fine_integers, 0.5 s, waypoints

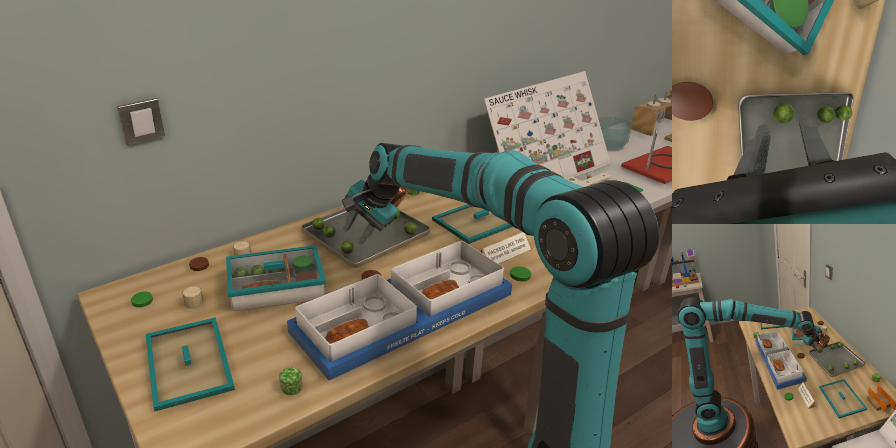R 730 -42 70, 42 17 -89, 83 33 46, 37. Base. Camera -297 609 812, 74 -43 -51, -52 -85 -4
72972,-4150,6976,15776,23411,5640,3678,0,0,0

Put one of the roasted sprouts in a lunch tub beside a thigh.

74970,-3271,2888,15788,23399,5631,3678,-5,21,1
